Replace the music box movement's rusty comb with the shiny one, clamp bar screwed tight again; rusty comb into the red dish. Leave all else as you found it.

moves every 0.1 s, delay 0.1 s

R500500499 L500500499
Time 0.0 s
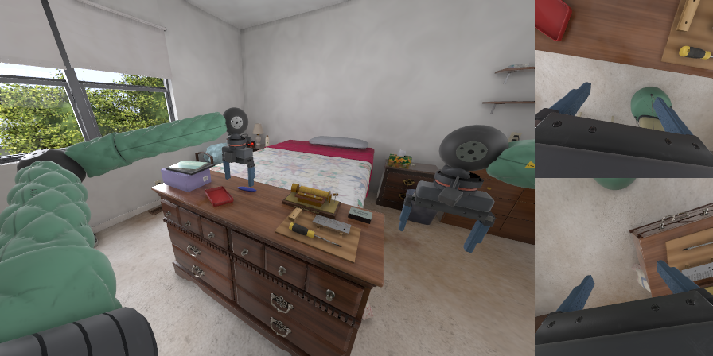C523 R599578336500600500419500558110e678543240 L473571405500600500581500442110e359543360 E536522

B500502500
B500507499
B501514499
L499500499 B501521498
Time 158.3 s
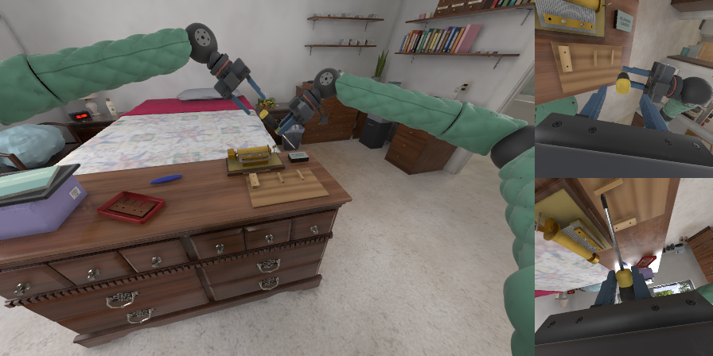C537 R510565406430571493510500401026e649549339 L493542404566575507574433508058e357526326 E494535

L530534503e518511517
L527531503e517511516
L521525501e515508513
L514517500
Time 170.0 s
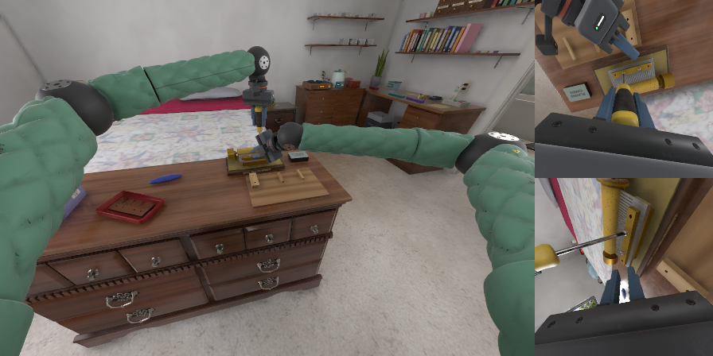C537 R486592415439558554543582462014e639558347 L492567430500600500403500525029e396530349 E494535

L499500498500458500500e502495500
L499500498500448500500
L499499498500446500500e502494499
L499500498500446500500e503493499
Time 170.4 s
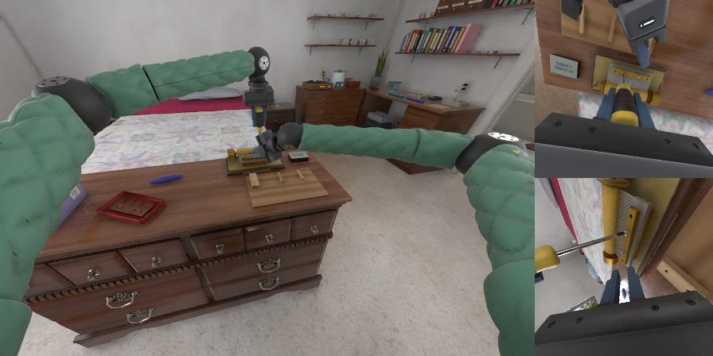C537 R486592415439558554543582462014e639558347 L492567429500600500406500465029e396528349 E494535

L499499498500447500500
L500499498500446500500e503493499
L500500499500446500500
L500499499500447500500e504492499
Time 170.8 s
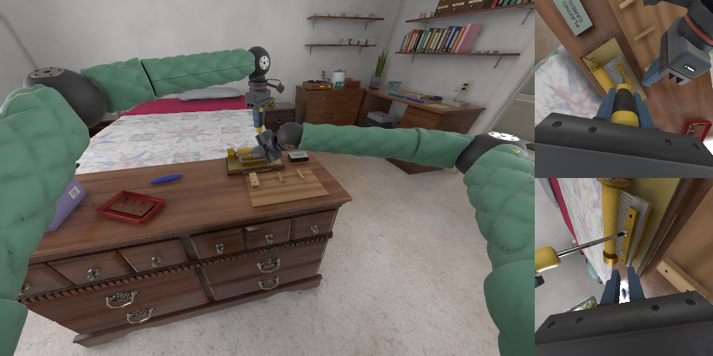C537 R486592415439558554543582462014e639558347 L492567429500600500460500408029e396525348 E494535

L500500498500447500500
L500499498500447500500e503491498
L499500499500446499500
L499499499500446499500e503491498
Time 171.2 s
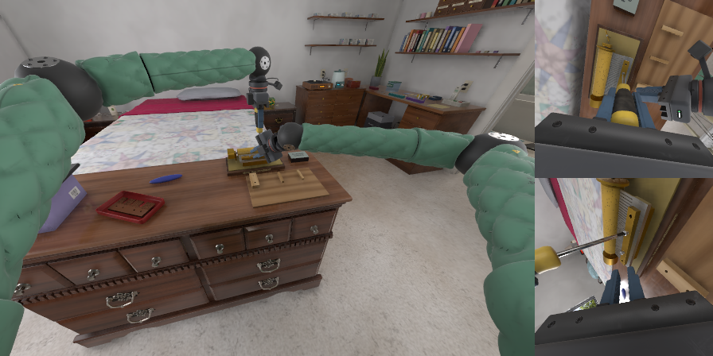C537 R486592415439558554543582462014e639558347 L492567429500600500538500408029e397520347 E494535

L500500499500447500500
L501499499500448500500e507490499
L501500499500446500500
L501499499500447500500e506490498
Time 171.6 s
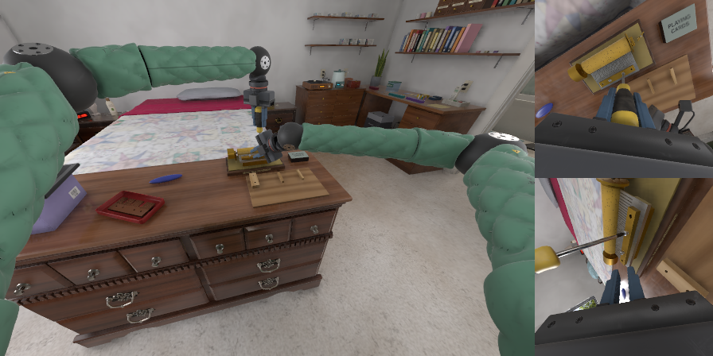C537 R486592415439558554543582462014e639558347 L492567429500600500593500464029e398515345 E494535

L500499500500447500500
L500499500500446500500e507489498
L499501500500447500500
L499499500500447500500e507489497
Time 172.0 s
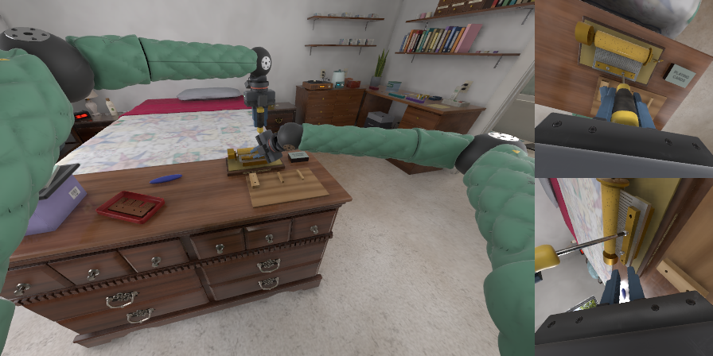C537 R486592415439558554543582462014e639558347 L493567429500600500591500541029e400510344 E494535

L498499500500446499500
L499499499501447500500e507487496
L498500499500450500500
L500504499500470500500e506495499
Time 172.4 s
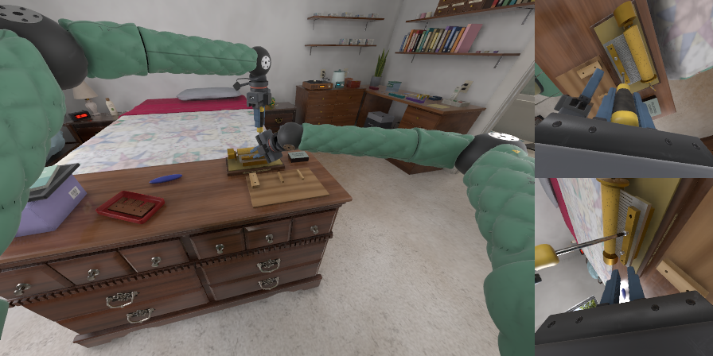C537 R486592415439558554543582462014e639558347 L493567430500600500534500594029e402504342 E494535

L499508500500489500500
L500506499
L498505499500504499500
L499505499500523499500
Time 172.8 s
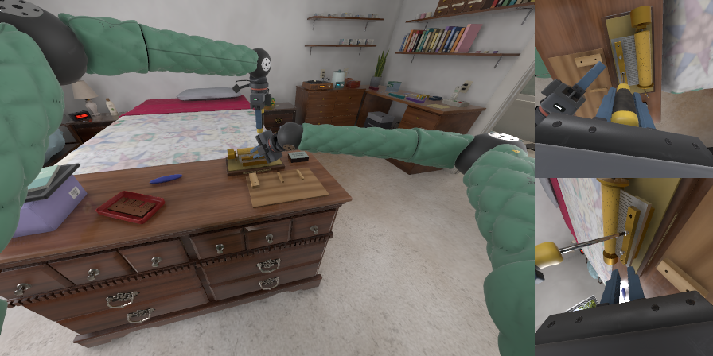C537 R486592415439558554543582462014e639558347 L493568430500600500516500599029e403502342 E494535

L500505498500543500500e496516506
L500505497501552500500e497516507
L500505498500554500500e495519506
L499505498500556500500e496521508
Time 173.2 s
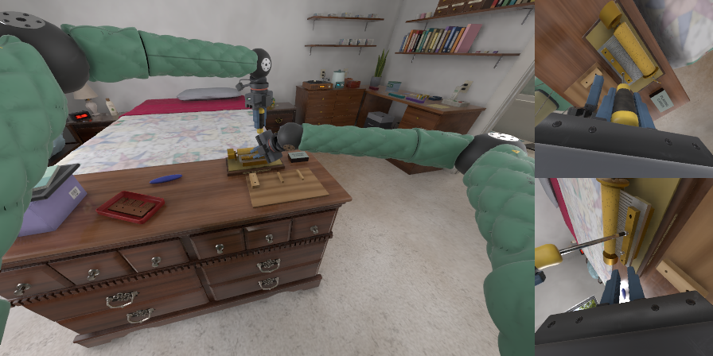C537 R486592416439558554543582462014e639558347 L493568429500600501570500571029e401506343 E494535

L498504498500555499500e495519507
L498504498500555499500e495520507
L499504498500556500500e497520507
L499504499500555500500e498518506
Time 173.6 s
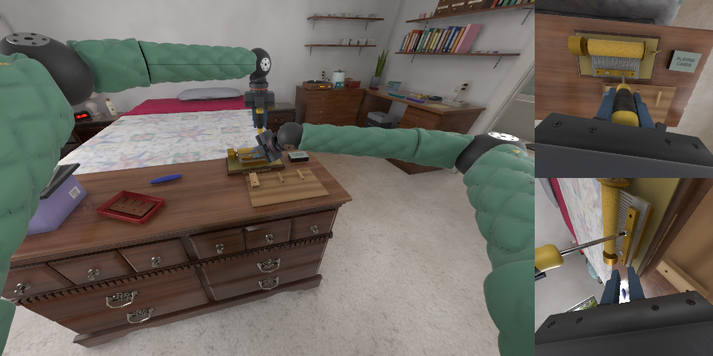C537 R486592415439558554543582462014e639558347 L493568429500600501600500497029e399512345 E494535

L499504499500554500500e498517506
L499504499500555500500e497517505
L497504499500555499500e497517505
L497504499500555499500e497516504
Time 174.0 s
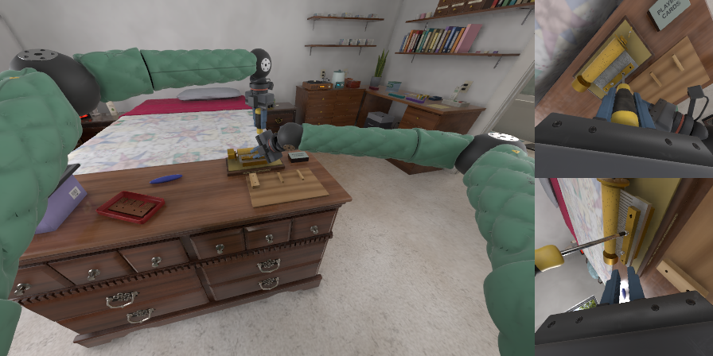C537 R486592415439558554543582462014e639558347 L493568429499600500567501426029e398517346 E494535

L499504499500556500500e499515504
L499504500500555500500e500516505
L498504500500555499500e499516505
L498504500500555499500e499515504
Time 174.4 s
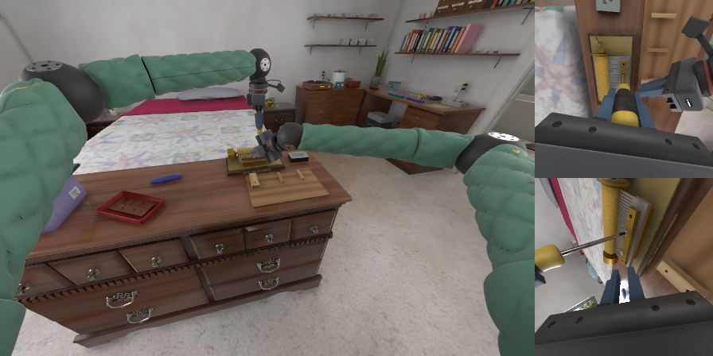C537 R486592415439558554543582462014e639558347 L492568429500600500493500400029e397522347 E494535

L498504499501556499500e498516504
L498504500500555499500e500514504
L498504500500555499500e500514504
L500504500500556500500e502513504
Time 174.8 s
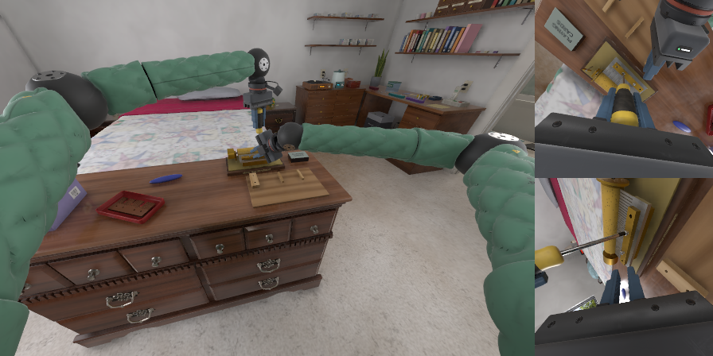C537 R486592415439558554543582462014e639558347 L492568429500600500422500437029e396526348 E494535

L500504500500554500500e502513504
L499504500500555499500e501513504
L499504500500552499500e500513503
L499504499500532499500e500509502
